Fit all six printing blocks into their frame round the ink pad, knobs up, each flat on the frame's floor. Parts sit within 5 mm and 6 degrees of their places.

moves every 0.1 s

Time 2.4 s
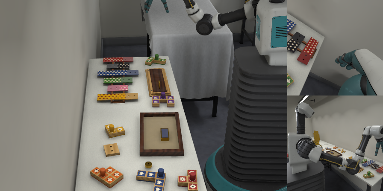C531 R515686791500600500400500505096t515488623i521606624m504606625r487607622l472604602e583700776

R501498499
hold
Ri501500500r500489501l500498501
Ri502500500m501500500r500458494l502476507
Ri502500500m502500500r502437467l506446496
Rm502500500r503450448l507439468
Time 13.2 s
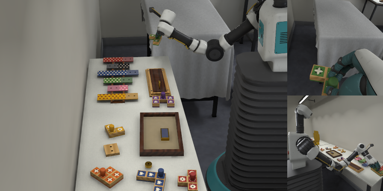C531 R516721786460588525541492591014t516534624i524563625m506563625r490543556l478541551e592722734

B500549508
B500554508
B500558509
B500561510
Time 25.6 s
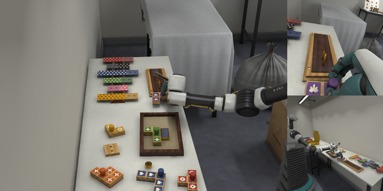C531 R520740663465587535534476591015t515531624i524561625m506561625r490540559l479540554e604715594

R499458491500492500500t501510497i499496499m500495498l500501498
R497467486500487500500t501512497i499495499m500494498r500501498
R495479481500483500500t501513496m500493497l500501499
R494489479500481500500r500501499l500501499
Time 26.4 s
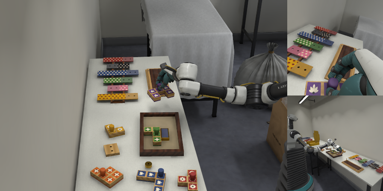C531 R515726649454587518493476597015t515531624i523561625m507561625r490542556l478542551e616715605

R494497480500481500500
R494498480499481501500
R494498480499481501500
R494497481500482500500
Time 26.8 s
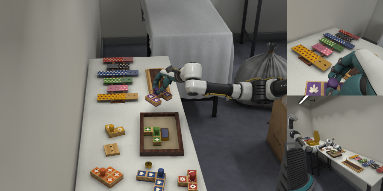C531 R511726639450587502463476590015t515531624i523561625m507561625r489542556l478542551e623712611

R494497481500481500500
R494497480500481500500
R493498480500481500500
R493498480500481500500
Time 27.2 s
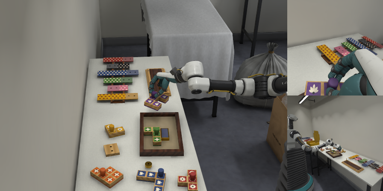C531 R508726631452587490442476578015t515531624i523561625m507561625r489542556l478542551e625709614

R493497481500481500500
R493497481500481501500
R493497480499481501500
R493497479499481500500
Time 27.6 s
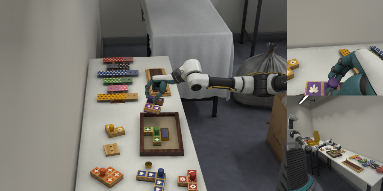C531 R504726621457587475420476555015t515531624i523561625m507561625r489542556l478542551e624708615

R493499481500482500500
R494503482500483500500
R496509486500487500500
R499516492
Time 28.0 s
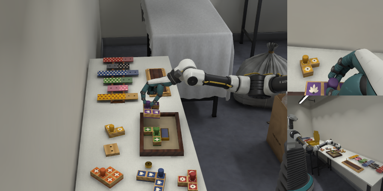C531 R501728614465587465409477534015t515531624i523561625m507561625r489542556l478542551e619708612

R501515497500498500500
R502506499
hold
hold
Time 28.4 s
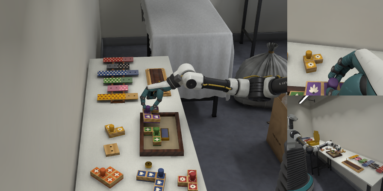C531 R501733613465587464408477532015t515531624i523561625m507561625r489542556l478542551e619710611

hold
R500498499501503497500
R500500499502505494500
R500505498502504494500
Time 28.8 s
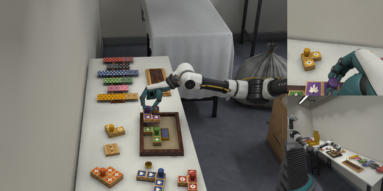C531 R500734613469589467409481536015t515531624i523561625m507561625r489542556l478542551e617711609

R500509498502502496500
R501506499501501498500
hold
hold
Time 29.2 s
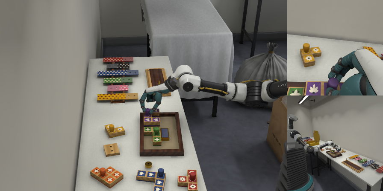C531 R500737613471590468409484537015t515531624i523561625m507561625r489542556l478542551e616713606

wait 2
R501498499
R502499499500500499500
R502500499
R501502499
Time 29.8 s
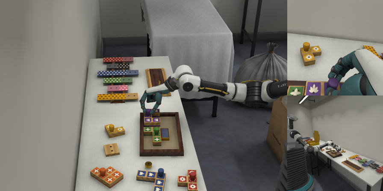C531 R501738613472591468408485537015t515531624i523561625m507561625r489542556l478542551e616713606

R501503499
R501503499
R502504499
R502504499
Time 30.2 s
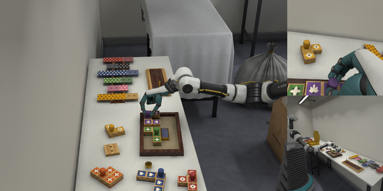C531 R501740613472591468408485537015t515531624i523561625m507561625r489542556l478542551e616714605

R501503499
R500503499
R500503499
R500503499
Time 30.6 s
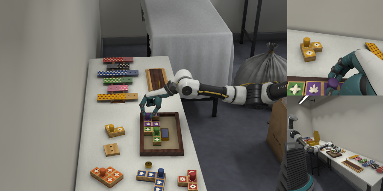C531 R500743613472590468408485537015t515531624i523561625m507561625r489542556l478542551e615715604

R500501499
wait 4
R502499499
hold
R501499499
hold
hold
Rt501509497i500496499m499495498r500501500
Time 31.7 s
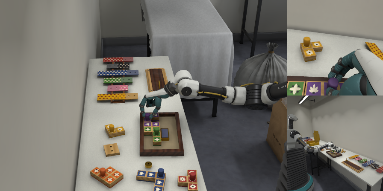C531 R500743613472591468408484537015t515531624i524561625m506561625r490543556l478542551e615715604

Rt500503500i500499500m500498500r500501500
Rt500499500i500501500m500501500r500499500
Rt500497500i500504500m500504500r500499500
Rt500495500i500506500m500506500
R501499499t500490500i500510500m500510500r500499502l500499501
Rt500493500m500507500r500499506l501498505
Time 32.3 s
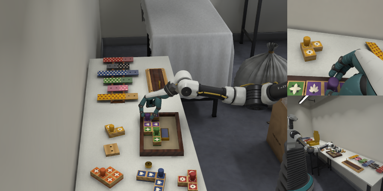C531 R500744613472591468408485537028t515525624i524568625m506568625r490541557l478541551e615716603

Rl500499504
Rl500499503
Rr500500502l501498503
R501494499r500500502l501499503
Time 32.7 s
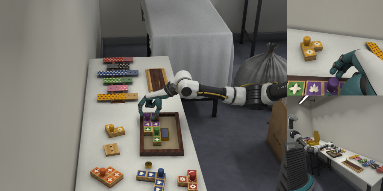C531 R500744613472591468408485537036t515521624i524572625m506572625r490541562l478539556e615716603

R501483499r500500502
R501472498502500502500r500500502
R501469494506499506500r500500502l500500502
R501475489510498510500
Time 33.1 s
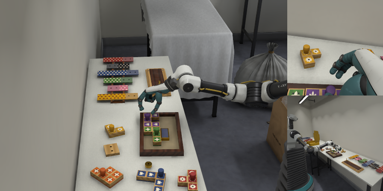C531 R500735612469591472409480536036t515521624i524572625m506572625r490541565l479539559e616714606

R500485486514498511500
R499494485516498510500
R498498485517498508500
R498499486518498505500
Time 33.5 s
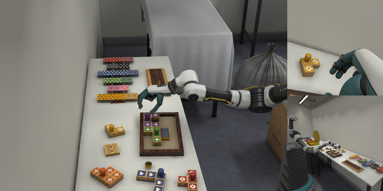C531 R499731607456590491412460526036t515521624i524572625m506572625r490541566l478539560e619720602

R498498485519499502500
R497498485519499500500
R497498486519498498500
R497498487518498495500
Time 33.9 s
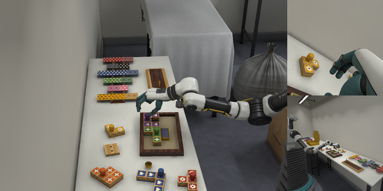C531 R497731603456589513412454513036t515521624i524572625m506572625r490541566l478539560e615726590

R497498486517499492500
R497498486517499490500
R496498487515499488500
R496499487513499487500
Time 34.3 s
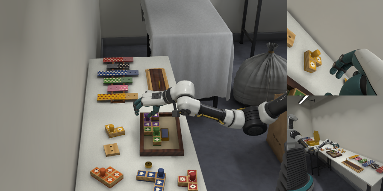C531 R495731598469588537406467500036t515521624i524572625m506572625r490541566l478539560e606728577

R496498488511500486500
R497498490508500486500
R498497492506500488500
R499498494504500491500
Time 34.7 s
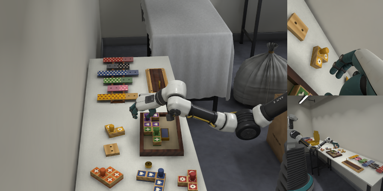C531 R494731594487587548401487496036t515521624i524572625m506572625r490541566l478539560e596724566

R500498496
R501498499500500499500
hold
hold
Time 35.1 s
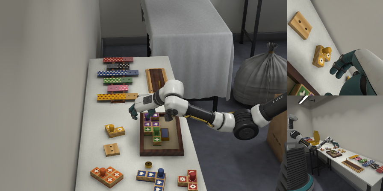C531 R494731593491587549400492496036t515521624i524572625m506572625r490541566l478539560e594722564

B500499501
B501492506
R501498499 B504479516
B507466526
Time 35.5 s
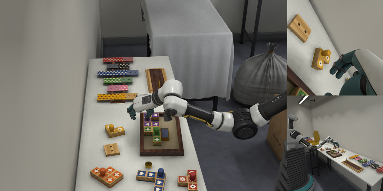C531 R491730592489586549401491494036t515521624i524572625m506572625r490541566l478539560e592722567

B509457533
B510451537
B510449539
B509454536
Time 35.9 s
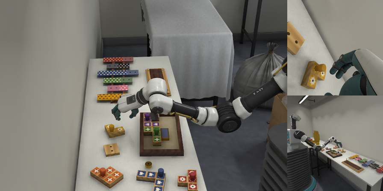C531 R474732594484587547402491483036t515521624i524572625m506572625r490541566l478539560e577722578

B508461531
B505472522
B503485512
hold
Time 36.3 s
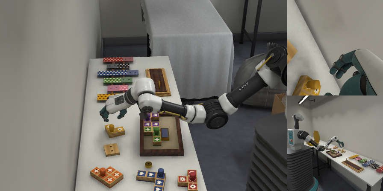C531 R463732592481587546403492476036t515521624i524572625m506572625r490541566l478539560e568722583

hold
hold
hold
hold
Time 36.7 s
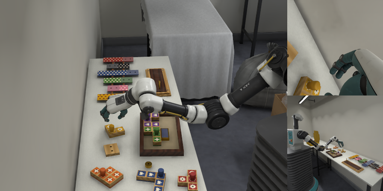C531 R464731590481586546403491476036t515521624i524572625m506572625r490541566l478539560e568722583

hold
hold
hold
hold
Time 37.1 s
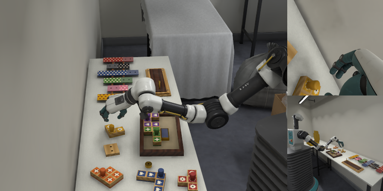C531 R464731591481587546403491476036t515521624i524572625m506572625r490541566l478539560e568722583

hold
R498508505
R495518510
R496524509500499500500
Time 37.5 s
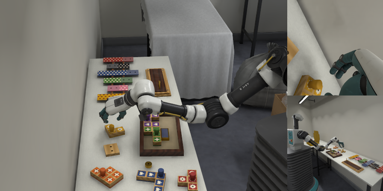C531 R463735593481587546403492476036t515521624i524572625m506572625r490541566l478539560e568723585

R499523504
R501520500
R501515499
R501507500
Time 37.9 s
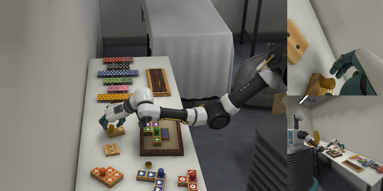C531 R462745594481587546403491475036t515521624i524572625m506572625r490541566l478539560e571725586

R501501500
hold
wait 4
R501497499
hold
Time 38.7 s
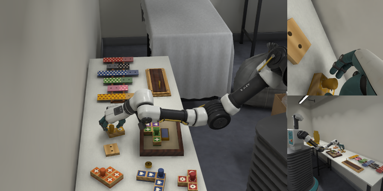C531 R462745595481587546403491475036t515521624i524572625m506572625r490541566l478539560e571725586

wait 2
Rt500504500i500496500m500495500
hold
Rt500504500i500496500
Rt500503500i500496500m500495500
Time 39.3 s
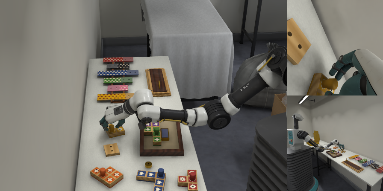C531 R462745594481587546403491475029t515524624i524569625m506568625r490541566l478539560e571725586

Rt500503500i500496500
Rt500503500i500496500m500495500
Rt500504500i500496500m500495500
Ri500496500m500495500
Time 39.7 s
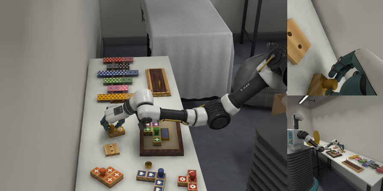C531 R462745594481587546403491475020t515528624i524564625m506562625r490541566l478539560e571725586

Rt500504500i500496500m500495500
Rt500499500i500496500m500501500
Ri500496500
Ri500495500m500501499
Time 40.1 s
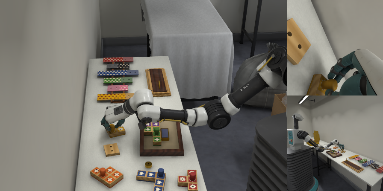C531 R462745594481587546403491475018t515528625i524560625m506561626r490541566l478539560e571725586

Rt501506499i499499500m500496499
Rt501512498i499499499m500494498r500500498l501501498
Rt501510498i499500499r500500497
Rt501509498i499497499l501500497
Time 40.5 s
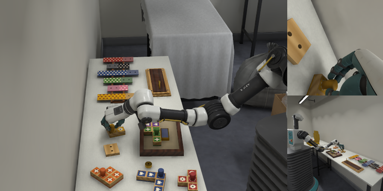C531 R462745595481587546403491475015t515530624i524560625m507561625r490541564l479539558e571725586

Rt501509498i499496499m499494498r500500497l501500497
Rt501510498r500500497
R501493500i500496498l500500498
R502483500r500500497l500500498
